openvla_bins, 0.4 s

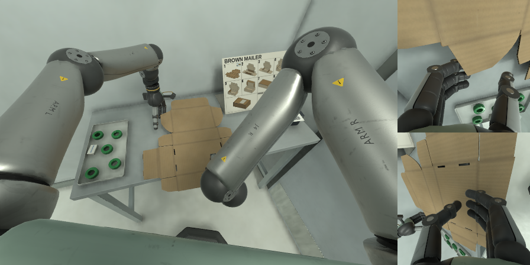R 56 131 610, -11 -5 99, 12 99 7, 8, tips 0 -13 145, 23 12 146, 0 12 147, -23 13 147. L -201 -82 781, 1 73 69, -4 69 -72, 62, tips 0 85 141, 23 6 136, 0 5 136, -23 5 136. Base. Camera 618, 0 -62 -78

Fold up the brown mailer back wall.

122 98 159 128 128 128 16 128 128 128 128 128 128 128 128 128 128 127 128 128 128 127 128 128 128 125 128 128 128 128 128 128 128 128 128 128 128 128 128 128 128
